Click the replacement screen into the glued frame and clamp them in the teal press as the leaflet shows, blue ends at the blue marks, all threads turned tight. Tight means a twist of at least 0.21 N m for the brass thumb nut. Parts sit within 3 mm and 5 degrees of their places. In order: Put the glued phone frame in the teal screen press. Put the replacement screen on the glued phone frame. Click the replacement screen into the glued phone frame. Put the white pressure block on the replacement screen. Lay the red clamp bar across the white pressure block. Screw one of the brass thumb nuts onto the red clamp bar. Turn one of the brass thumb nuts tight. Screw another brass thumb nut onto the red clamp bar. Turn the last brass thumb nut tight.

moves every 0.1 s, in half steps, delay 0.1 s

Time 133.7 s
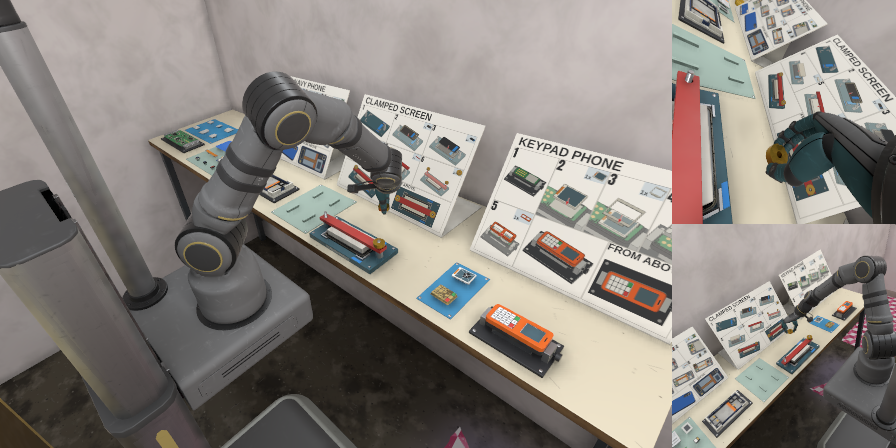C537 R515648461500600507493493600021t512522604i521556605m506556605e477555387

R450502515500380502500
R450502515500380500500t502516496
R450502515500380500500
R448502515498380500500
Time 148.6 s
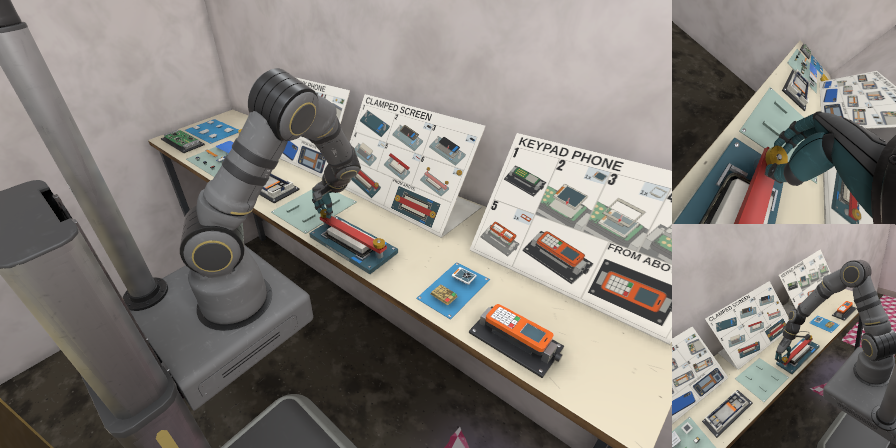C537 R478656472500600500465500594023t512521605i520556605m505557605e473553397

R500500502500632500500t502510498
R500500502500632500500t502509498
R500498502500632500500t503508498
R501498504500632498500
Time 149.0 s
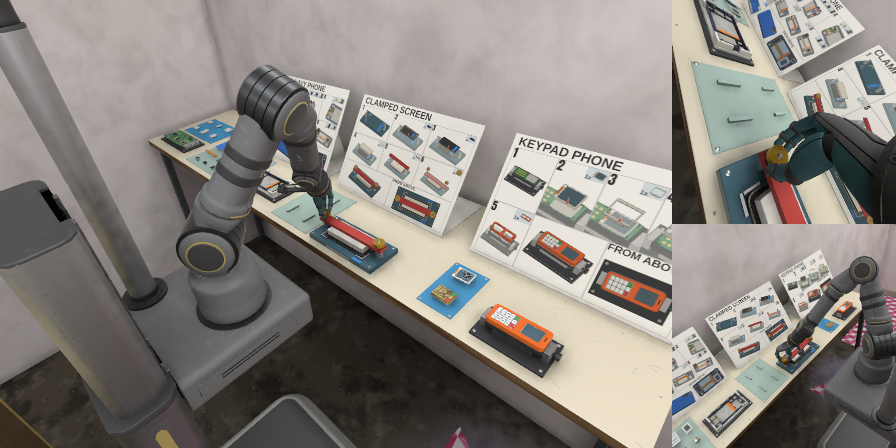C537 R478656472499600500548500588023t512522604i521557605m505558605e473553394

R499498504500632498500t502508498i499497499m500496499
R501498504500632498500t501510498i499496499
R501498504502632500500t501512497i499495499m500495499e508546589
R501500504500632500500t501513497
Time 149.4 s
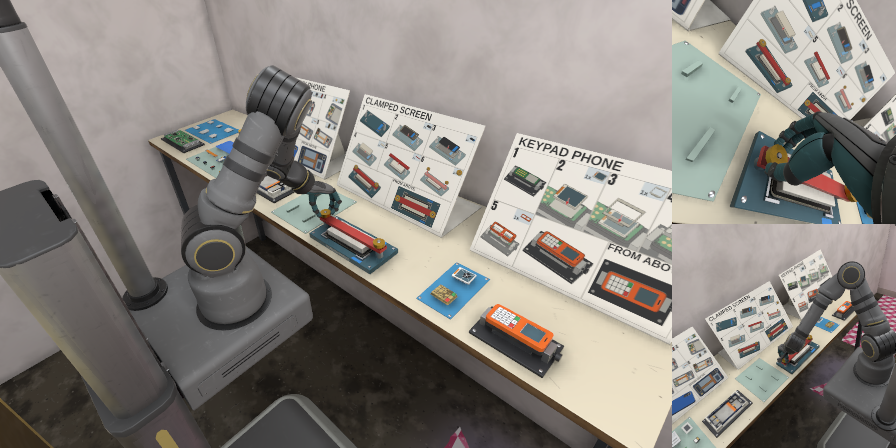C537 R478656472500600500598500522022t513522605i520556605m506557605e473557408

R501500504500632500500i499494499m499494499
R500500502498632500500t502512497i499495499m499495499
R502500501500632500500t502510498i499496499m500496499
R502500500500634500500t502508498i499497499m500497499
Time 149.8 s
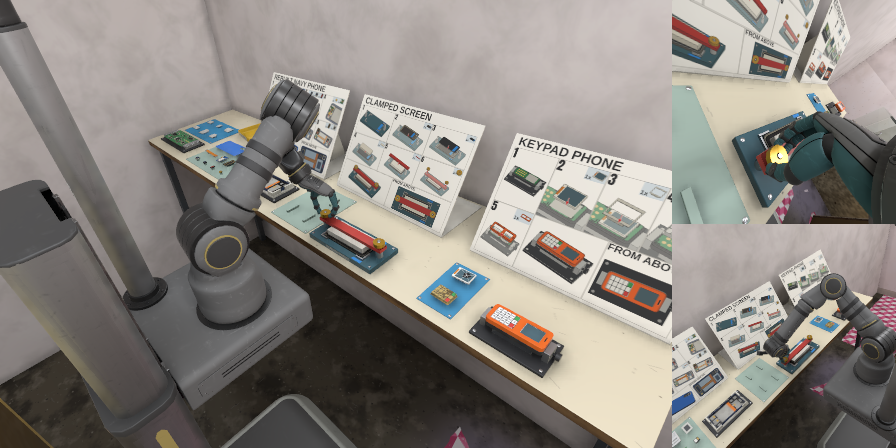C537 R478656472500600500581501441022t513522605i520556605m505557605e474568422

R502500500500634500500t501506499i499498499m500498499e516560537
R502500500500632500500t501505499
R502500500500632500500
R501500498500632500500t501507499i500496500m500496499
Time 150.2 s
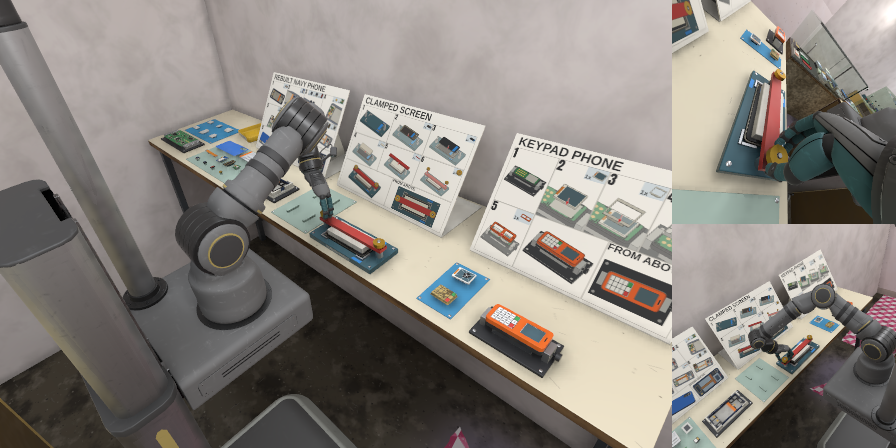C537 R478657472500600501508500400023t513522605i520557605m505558605e477577427

R501500498500628500500t501510498i499495499m500495499
R501500498500608502500
R500500500500582502500t501509498i499496499m500497499e534514471
R500500500500546502500t501507498i500498499
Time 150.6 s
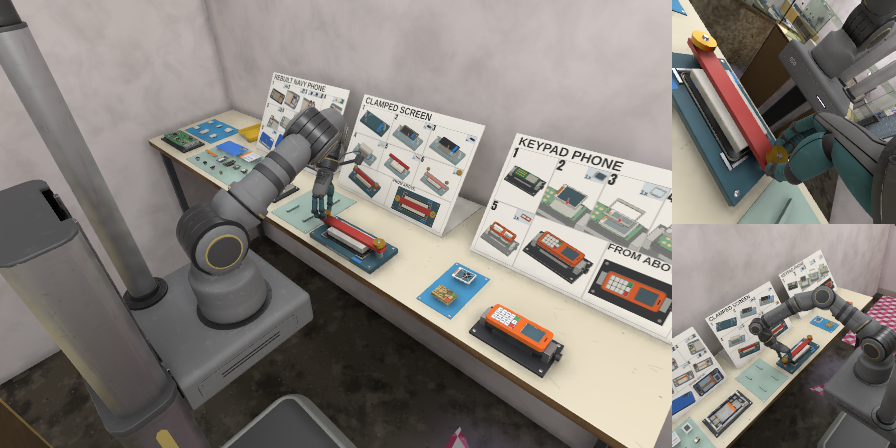C537 R478657472500600500441500420022t513522605i520556605m505557605e482581423

R500500500500520500500t501505499m500498500
hold
Rt501508498i499496499m500496498
Rt501510498m500495498
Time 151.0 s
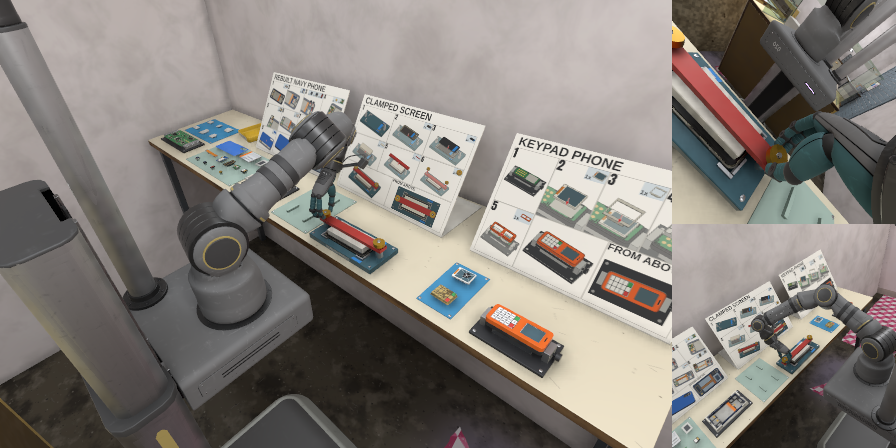C537 R478657472500600500434500425023t513522605i520557605m505558605e484581422

Rt500507499i499497500m500497499
Rt500502500i500499500m500499500
R500498500500498500500t500499500i500501500m500501501
Rt500498500i500501500m500502501e505506497
R500500500500496500500t500498500i500502500m500502500
R502500500500478500500t500498500i500503500m500503500e505514503
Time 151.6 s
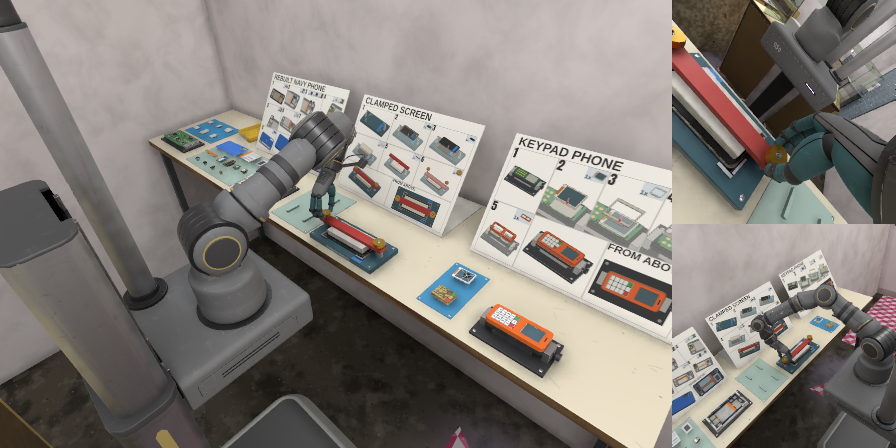C537 R478656472500600500434500424026t513520605i520558605m506559606e484582421

R502500500500452500500t500494500i500506500m500505500
R500500500500416500500m500505500
R500500500500388500500
R498498500500372500500m500501499
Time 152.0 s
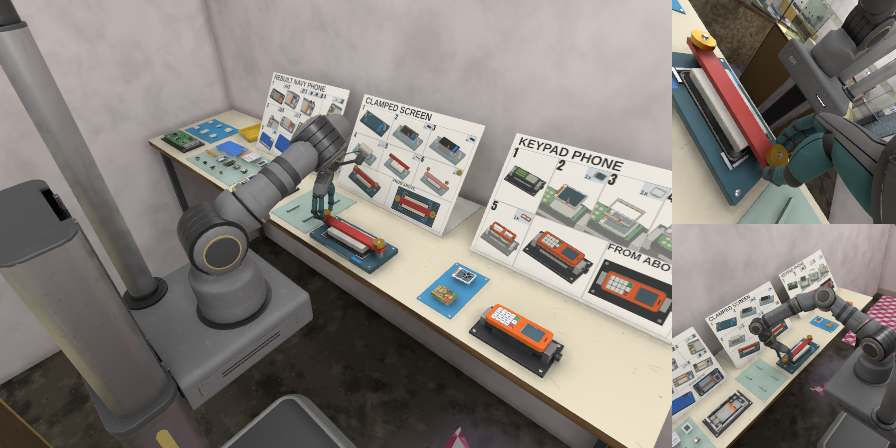C537 R478657472500600500466500406037t513515605i520564605m506564606e482583425

R500498500500368500500
R500498500500366498500
R500498500500366498500
R500498500500366498500
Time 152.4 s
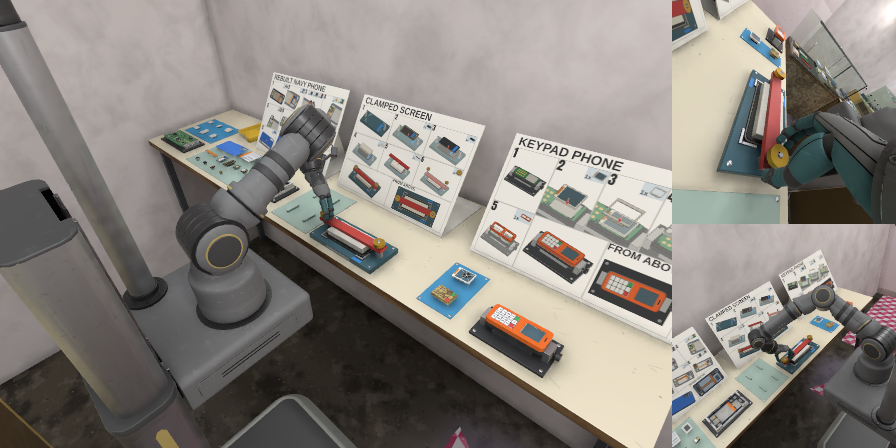C537 R478657473500600500548500412038t513514605i520565605m506565605e478576424

R500498498500368500500
R500498498500368500500
R500498498500368500500
R500498498500368500500e504448417
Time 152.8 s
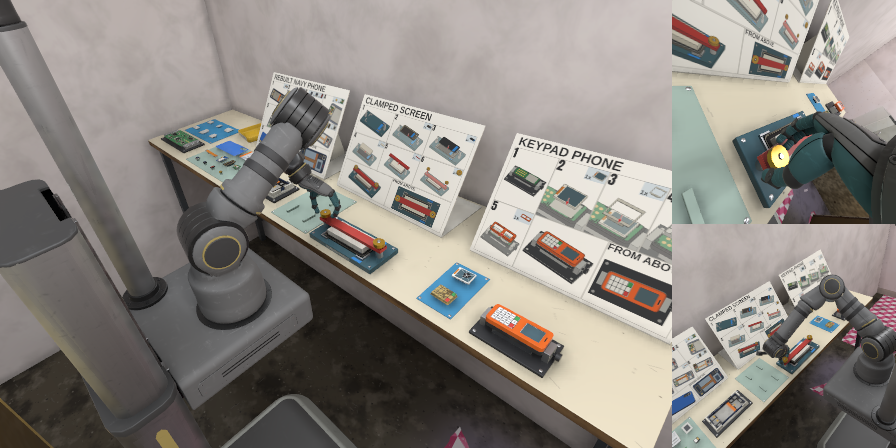C537 R478657473500600500598500479038t513514605i520565605m506565605e478565414

R500500498500368500500
R500500498500368500500e507464403
R499500496500368500500
R501498496500368502500e505482412
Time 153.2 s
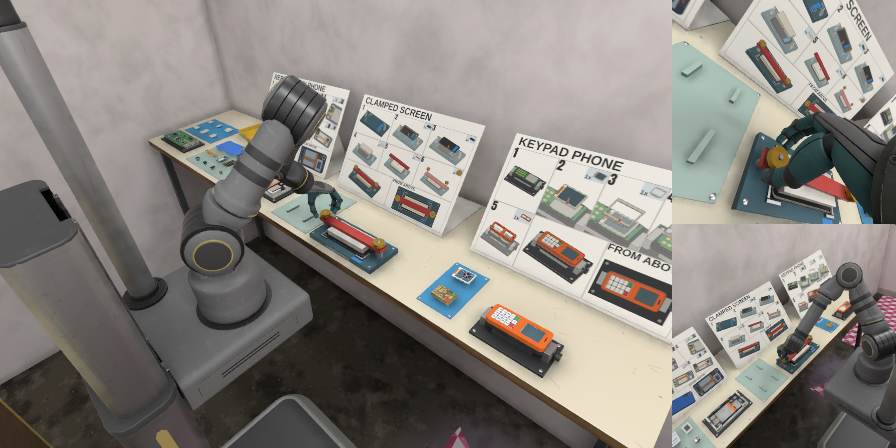C537 R477657473501600500580500560038t513514605i520565605m506565605e478558397

R501500496500370502500
R503502497500384502500
R505498503502400501500
R506492507502410501500e442472556
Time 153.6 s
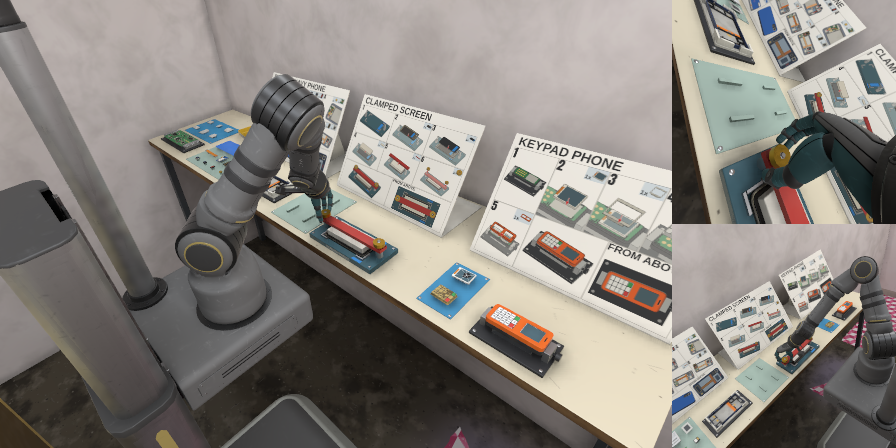C537 R477658471501600499513501599038t513514605i520565605m506565605e473552393

R506488507502400501500e478498551
R504496499499384502500e521526542
R505500497498372500500
R503502497498368500500
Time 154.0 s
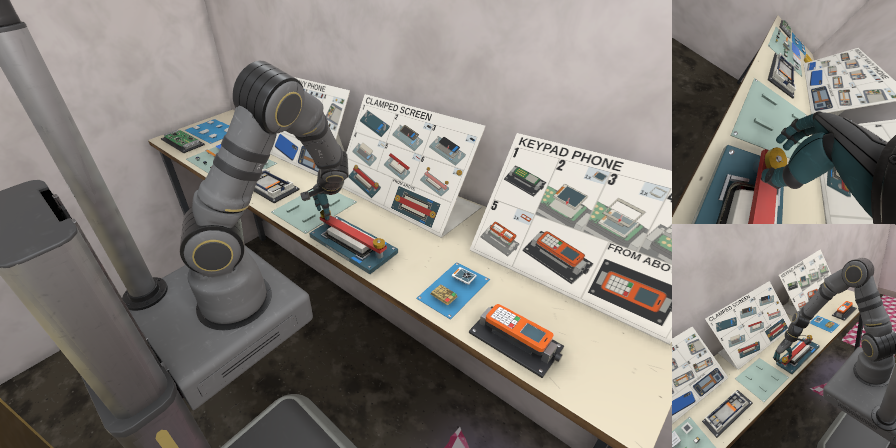C537 R477656472501600501448500585038t513514605i520565605m506565605e473555402

R504502499498368500500
R504502501498368500500
R504500501498368500500
R503500503500368500500
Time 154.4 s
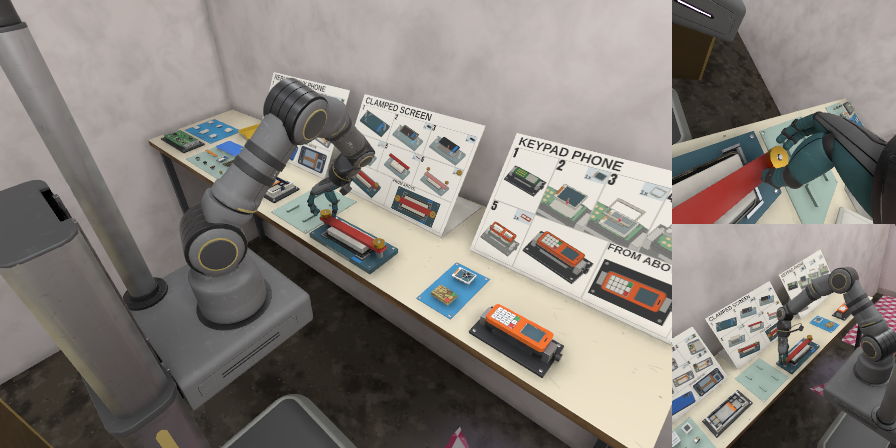C537 R478657472501600500401501516038t513514605i520565605m506565605e480566413

R501500504500368500500
R499500504500368500500
R497500505498368500500e464530563
R497500505498370500500
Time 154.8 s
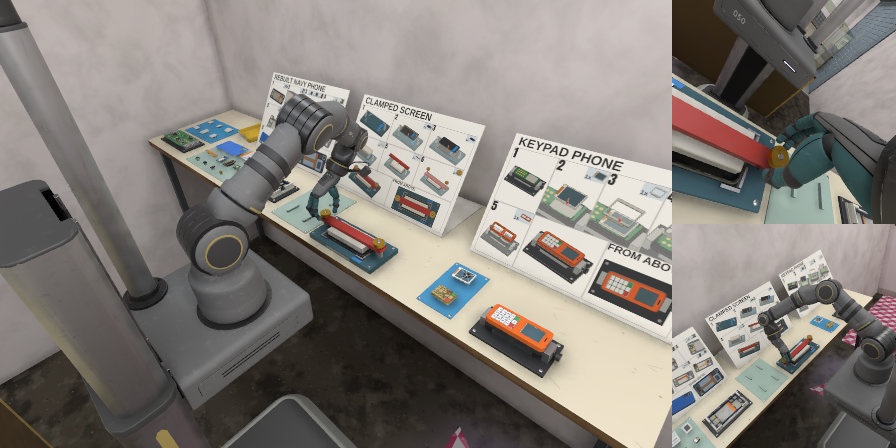C537 R478657472500600500423501437038t513514605i520565605m506565605e477575425

R497500505500388500500
R499500502500414500500e485502514
R499498502500450500500
R500500500500478500500
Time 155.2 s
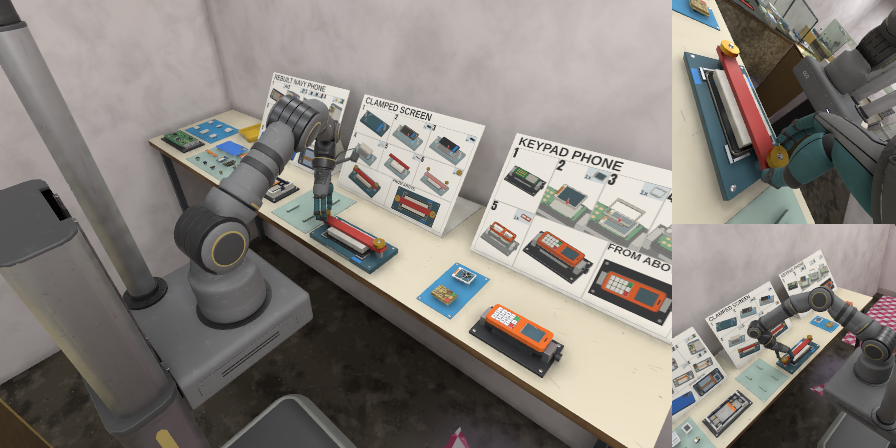C537 R478657472500600500479500402038t513514605i520565605m506565605e473575429

hold
R498500500
hold
hold
hold
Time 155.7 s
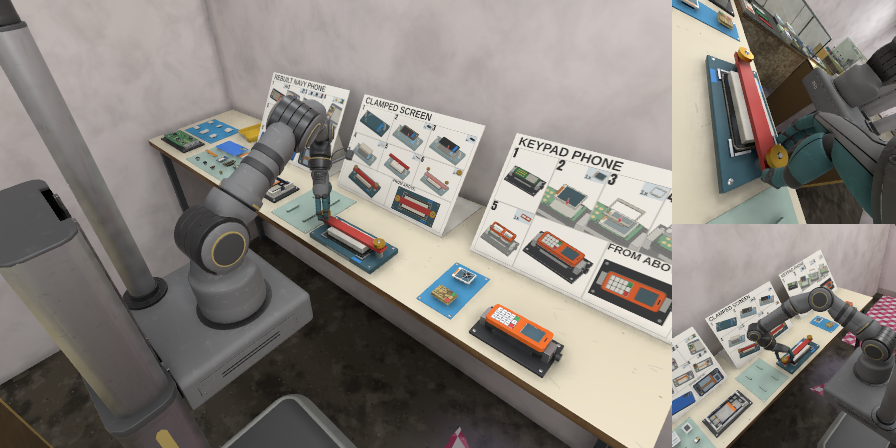C537 R478657472500600500484500401038t513514605i520565605m506565605e473575429

Rt500507499i500495500m500495500
R502498500500498500500e505504497
Ri500495500m500495500e507504496
Rt500504500i500495500m500495500
Rt500501500i499498500m500499500
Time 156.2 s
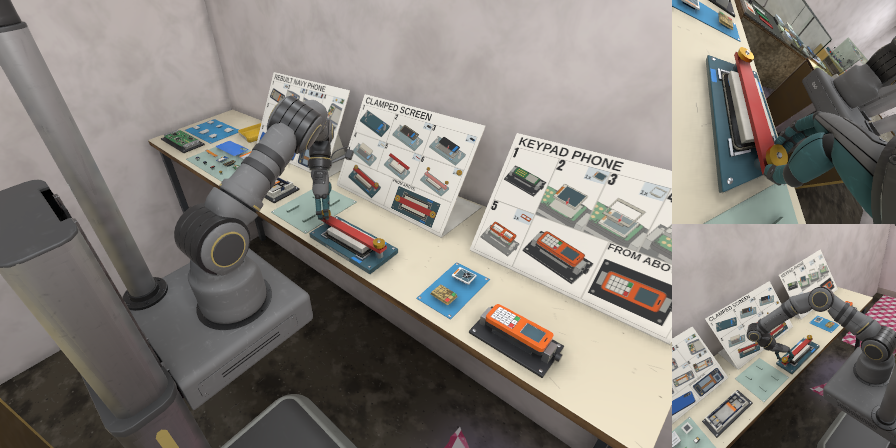C537 R478656472501600500484500401027t513520604i520559605m505560605e474576429

R501500498500506500500t501512497i499493498m500494498
R502500500500526500500t502525491i498487496m499488495
R502500500500550502500t503531487i498484495m499485494
R501500498502584501500t503529488i498486495
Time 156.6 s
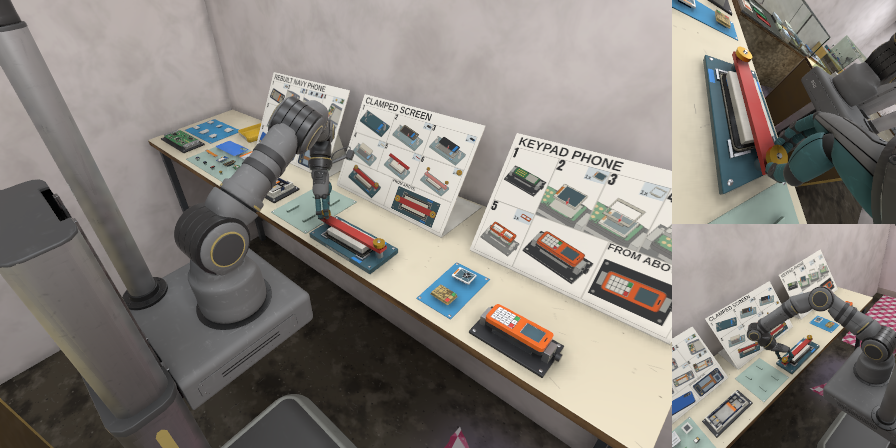C537 R478657472501600500475500403022t513523604i520557605m505558605e475576428

R499498496502612500500i498484495m500485494
R499498496500628500500t503525490i498486496m500486495
R500500498500632502500t502521492i498489497m500489496
R500500498500634502500t502517495i498492498m500492498
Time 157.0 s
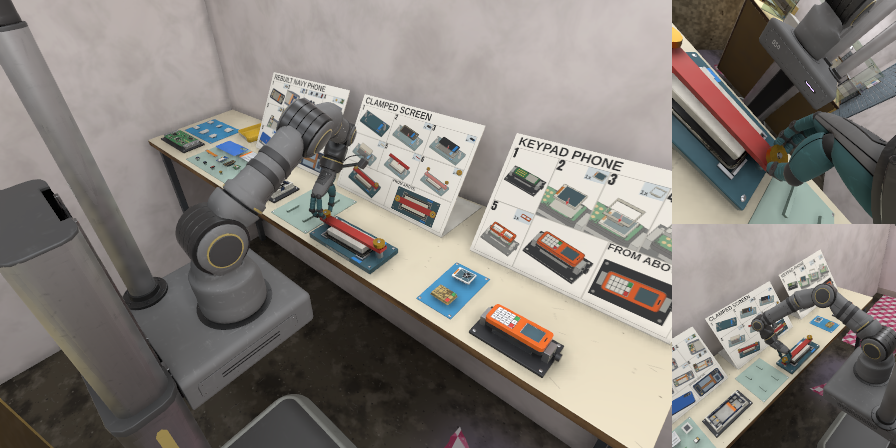C537 R478657472501600500418501442021t513523604i521556605m505557605e481574420

R500498498500634502500t502513496i498494498m500494498
R498498499500634502500t501511497i498495499m501495499
R498500499500632502500t501509498i498496499m501496499
R498500500500632500500t501508498m500497499
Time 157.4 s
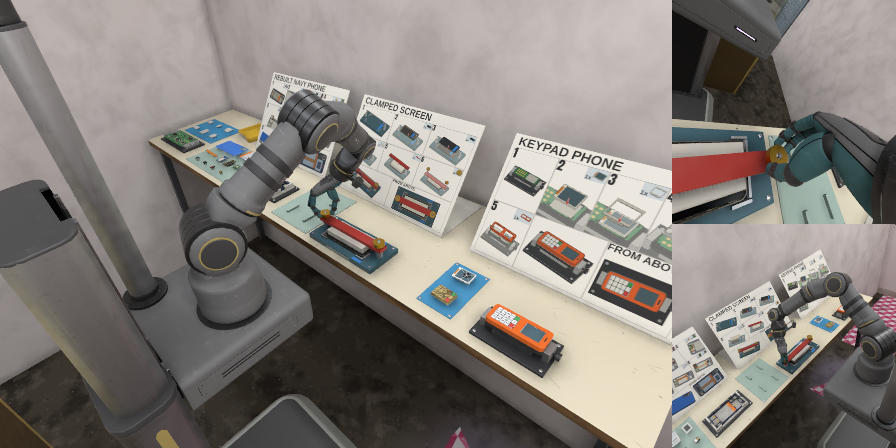C537 R478657472500600500403500524023t513522604i521557605m505557605e481564407

R500500500500632500500t501509498
R500500500502632500500t502513497m500496499
R498498500502632500500t503516495i499494498m500495498
R498500500502632500500t503518495i499493498m500494498
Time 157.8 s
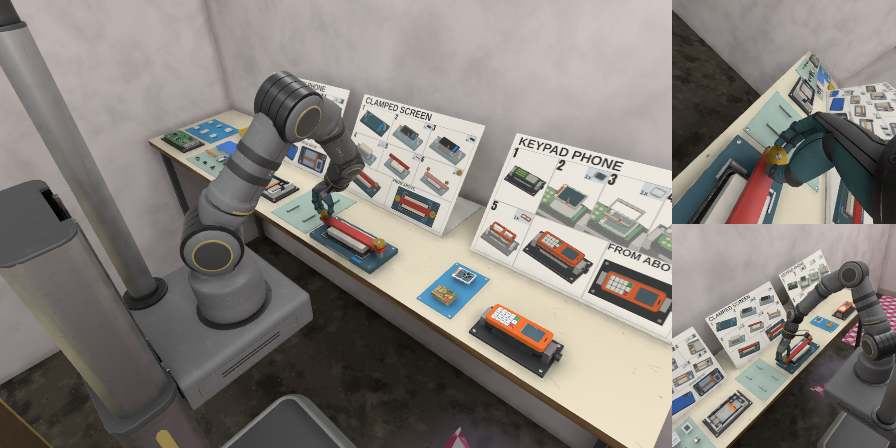C537 R478657472500600500455500589023t512521604i520556605m505557605e473553397

R498500500500632500500
R498500500500632500500t504518495
R499500502500632500500
R499500502502632500500t504516495e506518550
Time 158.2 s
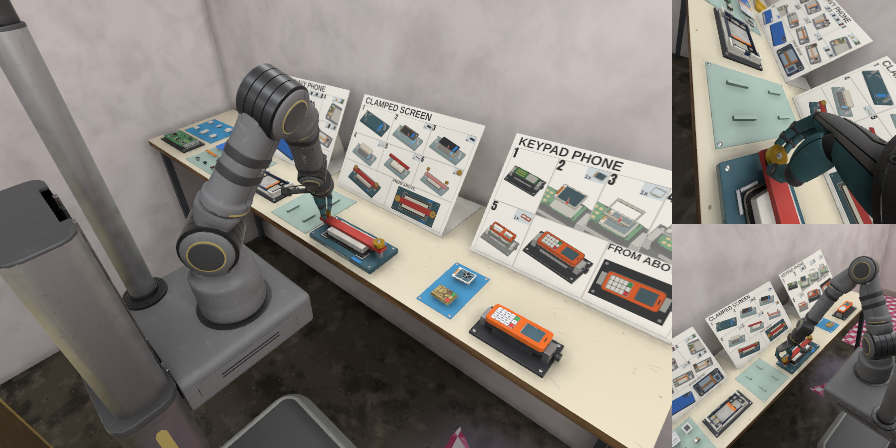C537 R478657472500600500538500593022t512523604i520557605m505557605e473552394

R499498504502632500500
R499498504500632500500
R499500504500632500500e508546591
R501500504500632500500
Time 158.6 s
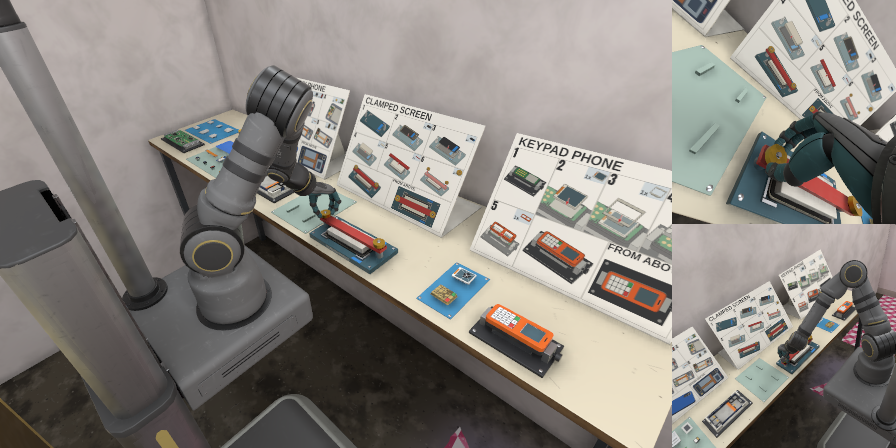C537 R478657472499600501595500532022t513522604i520557605m505556605e473558408

R501500504500632500500
R501500504498632500500
R503500503498632500500
R503500503500632500500
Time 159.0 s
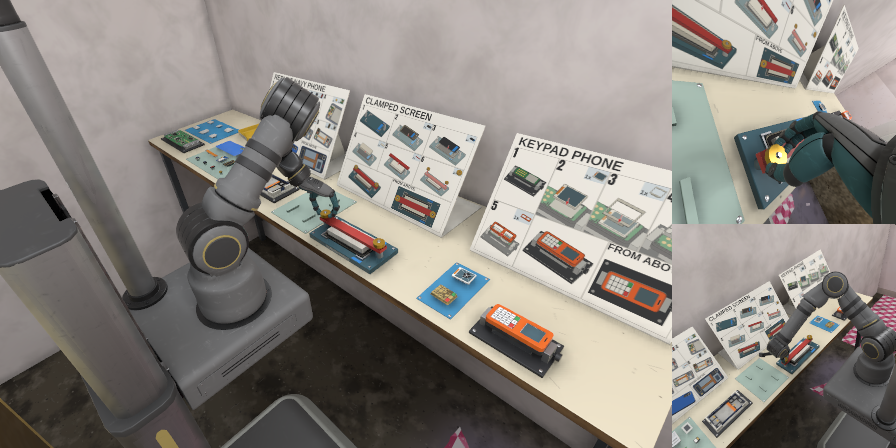C537 R478657472500600500586500450022t513522604i520557605m505556605e474568422

R502500501500634500500t502515496m500495498e514560538
R504500501500634500500
R504500501500632500500
R504500499500632500500i499493499
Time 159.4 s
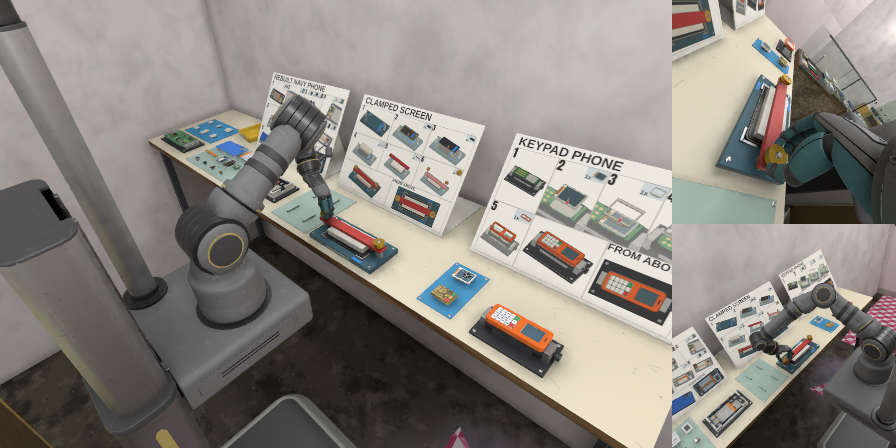C537 R478657472500600500518500402022t512522604i520556605m505556605e477578427

R504500499500630500500t503514496i499494499m500496499
R504500499500610500500
R504500499502582500500t503513497i499495499m500497499e537516468
R502500500502548500500t503512497i500496499
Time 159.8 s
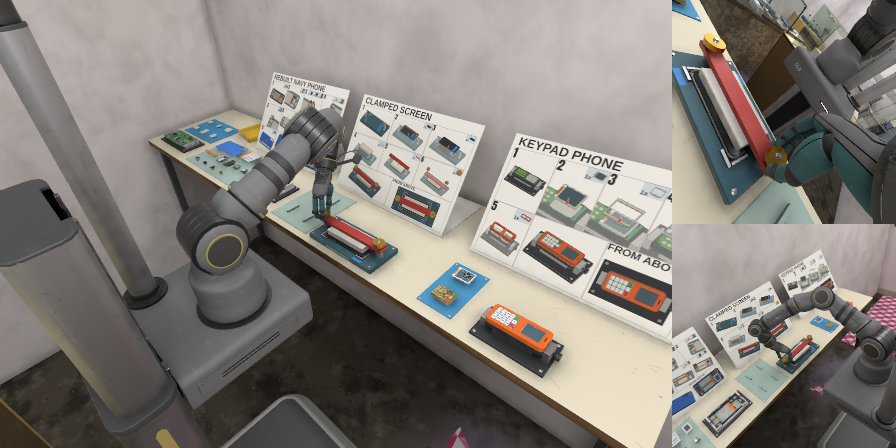C537 R478657472500600499445499416022t512521604i520556605m505556605e482581423

Rt504511497m500497499
Rt504511498i500497499m500498499
Rt504510498
Rt503511497
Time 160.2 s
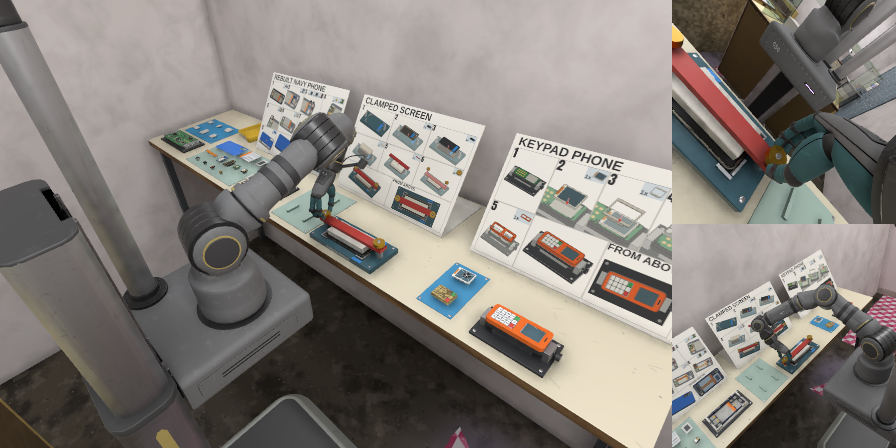C537 R478657472500600499433500425023t512521604i520556605m505556605e484582421

Rt503509498
Rt501503500i500499500m500499500
R504500499502498500500t500499500i500501500m500501500
Rt500499500
R504502501502496500500t500499500i500502500m500502500
R502502501500478500500t501498500i500503500m500503500
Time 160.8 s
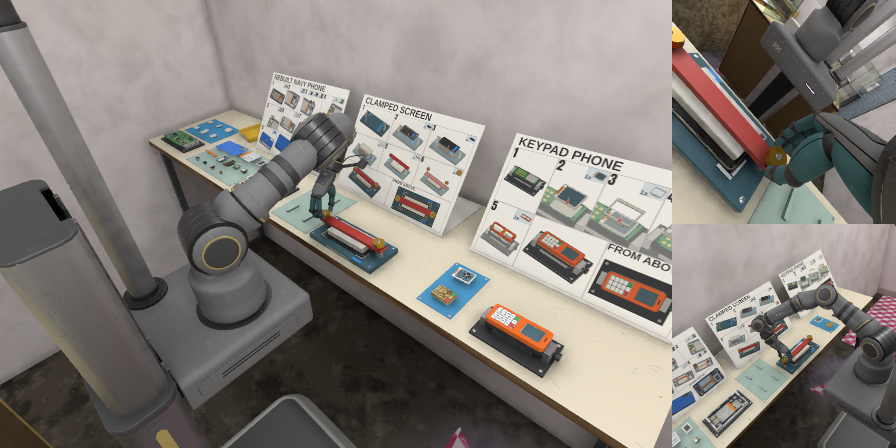C537 R478657472500600500434500425026t512519604i520558605m505558605e484582421

R502500501500452500500t501495500i500506500m500506500
R500500502502416500500i500506500m500507500
R500500500502388500500m500504500
R498498500500372500500
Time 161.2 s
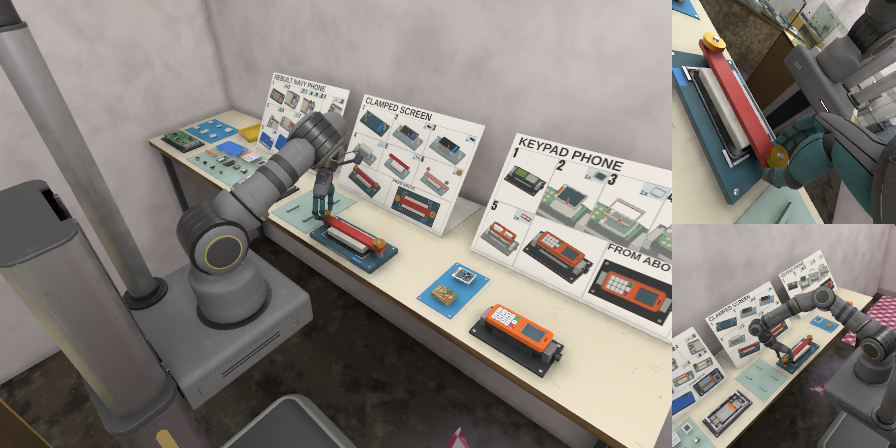C537 R478657472500600501475501403037t513515604i520564605m505565605e481582425

R499498502500366498500
R500498502500366498500
R500498500500366498500
R500498500500368500500
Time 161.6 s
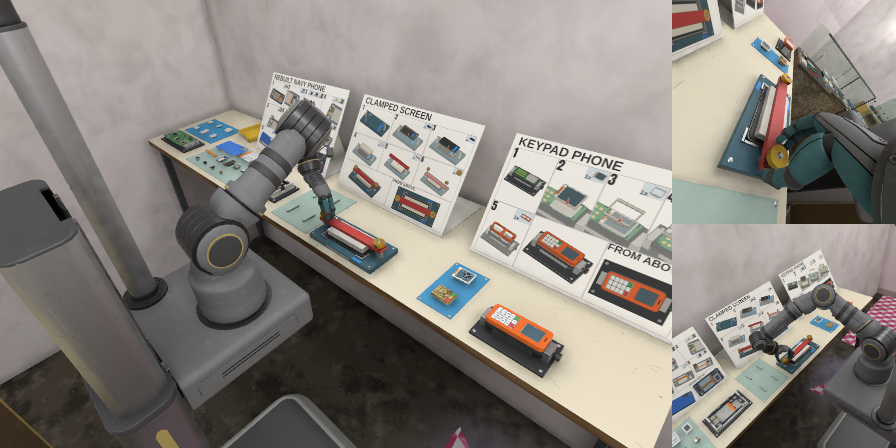C537 R478657472500600500556500417038t513514604i520565605m505565605e477574424

R498498500500368500500e500446451
R500498500500368500500
R500498498500368500500
R500498498500368500500e504448419
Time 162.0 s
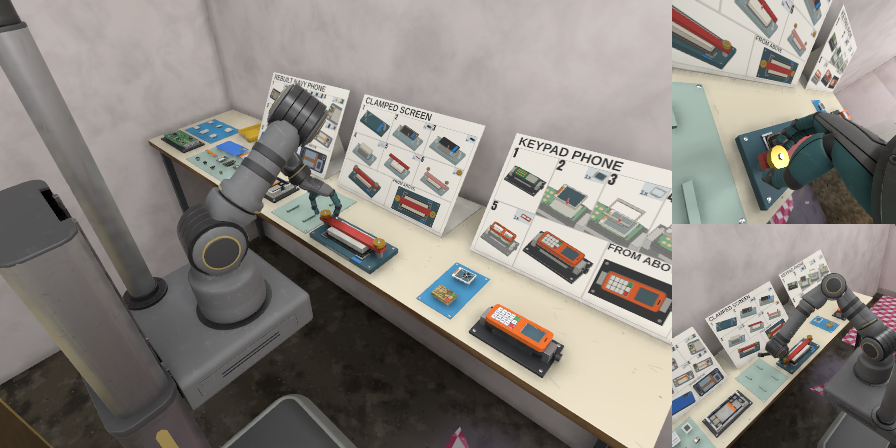C537 R478657473500600500599500488038t513514604i520565605m505565605e477564414

R499500496500368500500
R500500498500368500500
R500500498500368502500e503470406
R501498498500370502500
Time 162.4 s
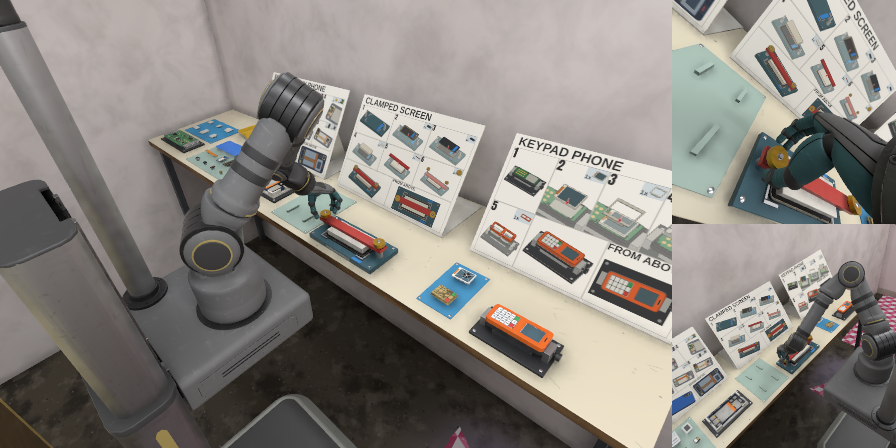C537 R477657472501600499574500567038t513514604i520565605m505565605e477557398

R501498498500370502500
R503500497500372502500
R505498503502376501500e453474533
R505492505504376501500
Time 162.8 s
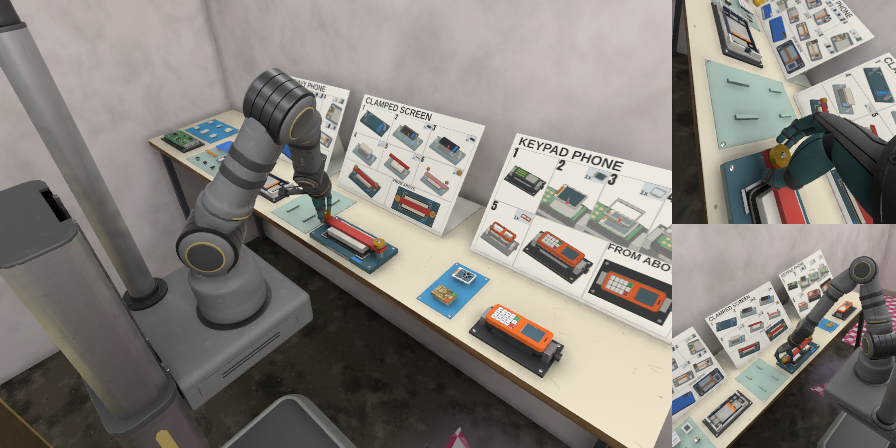C537 R477657472501600500500500600038t513514604i520565605m505565605e472552394

R504494501500374502500
R507498496499370502500
R508500498498370500500
R508502500498368500500
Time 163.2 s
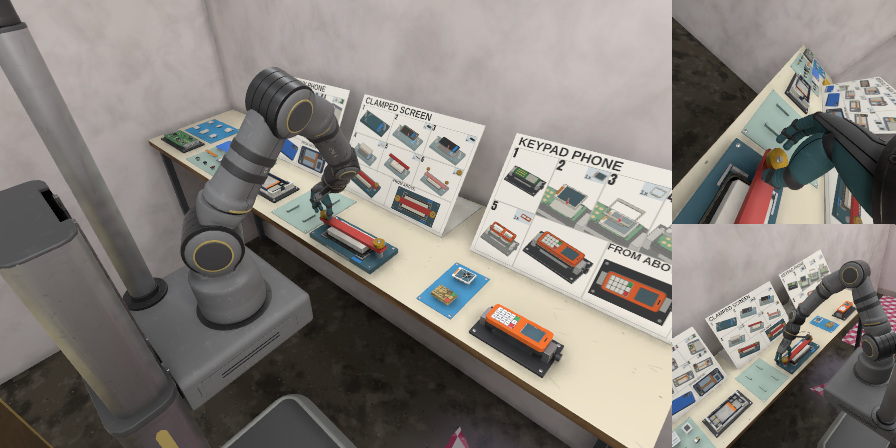C537 R477657472500600501426500568038t513514604i520565605m505565605e476557402

R507500502498368500500
R507500502498368500500e517564576
R505500503500370498500
R503500503500370498500
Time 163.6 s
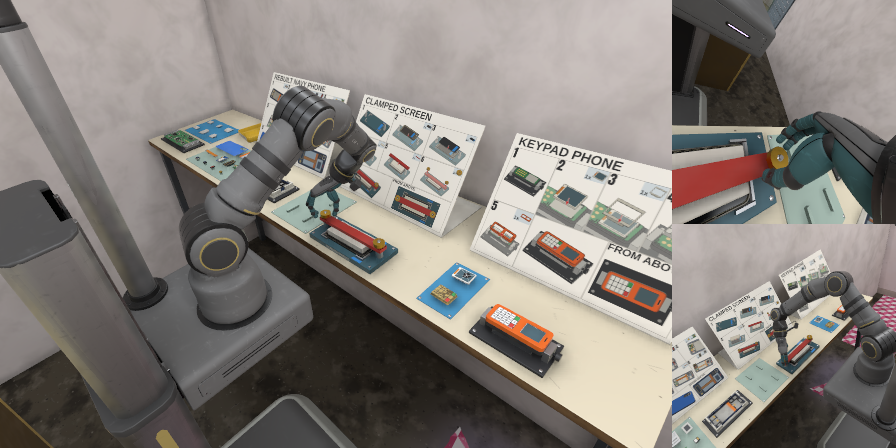C537 R478657471500600501401500489038t513514604i520565605m505565605e480568415

R501500506500370498500
R501500506498368500500
R501500506498370500500
R500500506500388498500
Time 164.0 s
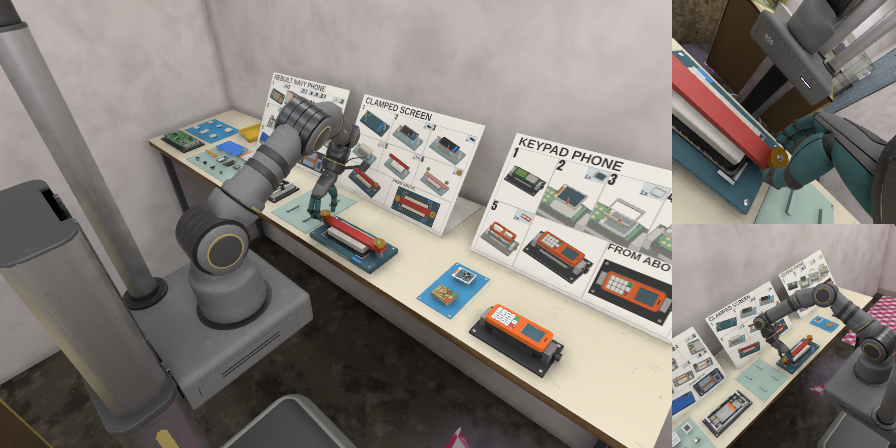C537 R478657471499600500442500418038t513514604i520565605m505565605e476576426

R500498506501412498500
R499500504502446500500
R500500502500476500500
hold
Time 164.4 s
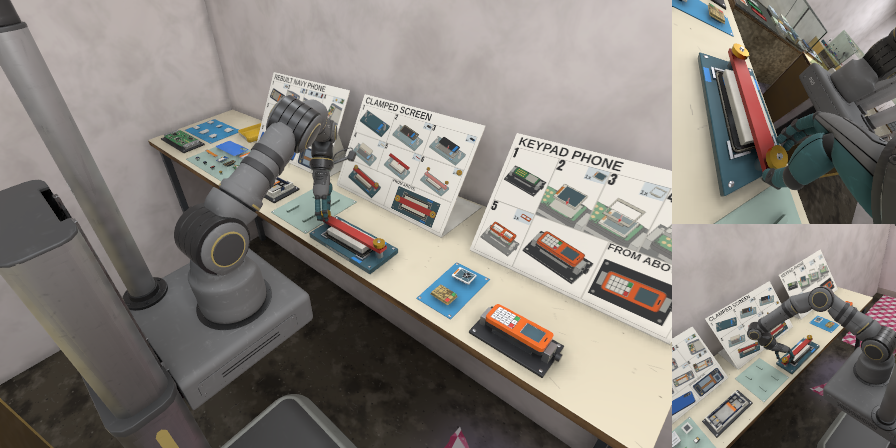C537 R478657472500600500481500402038t513514604i520565605m505565605e473575429

hold
hold
R500498498500500500500t500505500i500496500m500496500
R500498498500498500500t500506500i500495500m500495500
Ri500495500
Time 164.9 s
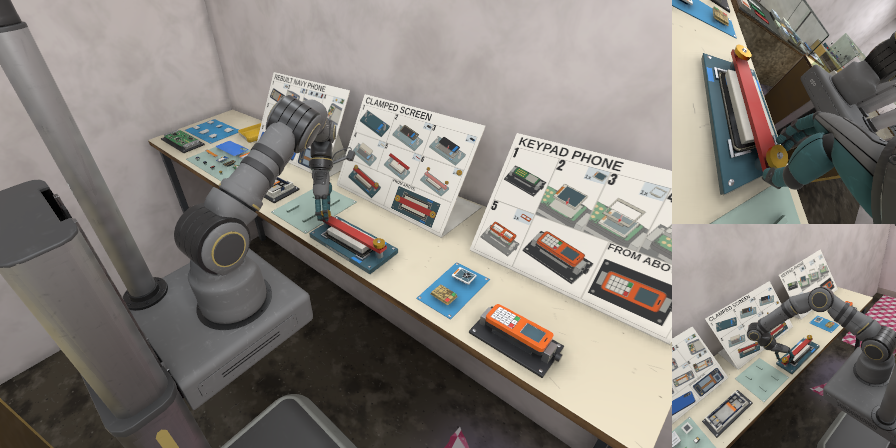C537 R478657472500600500481500402031t513518604i520561605m505562605e473575429

R502500500500498500500t500505500i500495500m500495500
R502500500500500500500t500501500i499500500m500499500
R501500498500506500500t501509498i499497499m500497499
R500498498500526500500t502519494i499492498m500493497
